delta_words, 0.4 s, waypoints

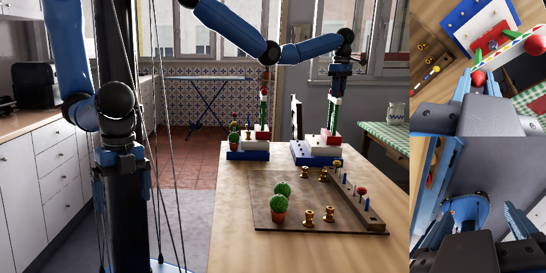R -181 330 654, 0 100 0, -83 0 -56, 94. L 551 197 1342, -1 100 -1, 82 1 57, 26. Base. Camera 495, 0 27 96, 100 0 0

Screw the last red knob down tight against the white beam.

R right 0 L near 1 cw 50 tipright 1 close 26 B500500500
